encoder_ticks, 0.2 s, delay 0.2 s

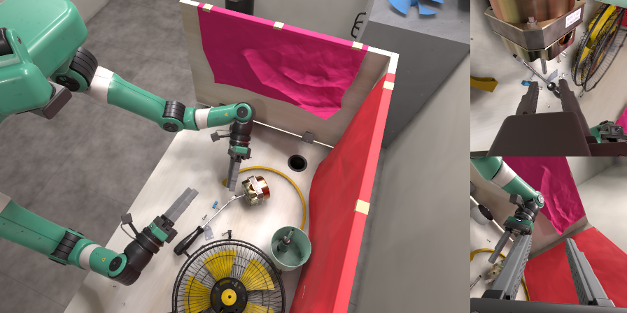R joints -3 17 102 -94 71 -116, 407 52 984, 26 96 11, 53 -24 81, 48. L joints 21 43 63 -126 109 -149, 468 176 834, 12 -77 -62, 51 -49 71, 28. Torso joints 153. Base. Camera 641 -186 1714, -20 46 -86, 92 39 0
2012,2247,3211,984,2855,733,48,2281,2542,2762,616,3286,356,28,153,0,0,2048

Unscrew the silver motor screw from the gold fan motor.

2012,2247,3211,984,2855,733,48,2253,2582,2598,589,3189,270,28,153,0,0,2048
